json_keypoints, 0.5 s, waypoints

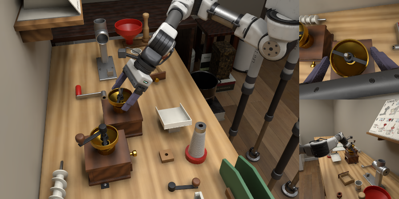R 816 -97 136, 64 -6 -77, -8 -100 0, 98. Camera 1043 549 714, -35 -67 -66, -89 46 0
{"arm": {"points": [739.2, -90.6, 228.4, 820.7, -38.4, 136.1, 811.0, -156.0, 136.4]}}

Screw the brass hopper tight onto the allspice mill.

{"arm": {"points": [804.6, -95.7, 258.9, 821.9, -38.1, 139.5, 812.1, -155.7, 139.6]}}
